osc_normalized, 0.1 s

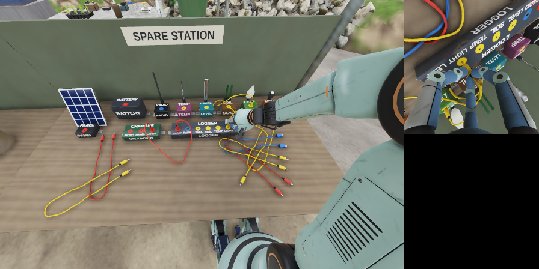R 482 47 83, 54 36 -76, 61 45 65, 8, tips 0 -17 146, 9 2 144, -9 2 144. Base. Head -3 54. Camera 57 206 582, 58 -3 -81, -5 -100 0

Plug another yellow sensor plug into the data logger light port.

[-0.006, -0.003, -0.021, 0.000, 0.000, 0.000, 1.00, 0.000, 0.000, 0.000, 0.000, 0.000, 0.000, 0.000, 0.000, 0.000, 0.000, 0.000, 0.000, 0.000, 0.000]
